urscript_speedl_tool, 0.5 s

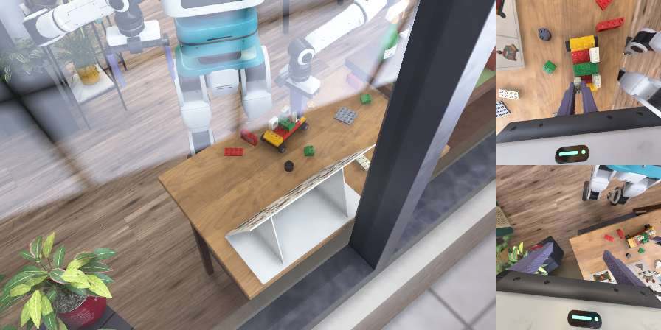R -321 843 929, 0 100 0, 98 0 17, 128. L 111 1112 1030, 0 100 0, -75 0 66, 15. Base. Camera 1215, -4 81 59, 100 5 0

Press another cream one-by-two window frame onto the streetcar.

speedl(in_tool([0.000, 0.000, 0.000, 0.00, 0.00, 0.00]), a=5) # right
rq_move(0) # right
speedl(in_tool([0.007, 0.000, 0.033, 0.00, 0.00, 0.00]), a=5) # left
rq_move(239) # left
set_base([0.000, 0.000, 0.000])
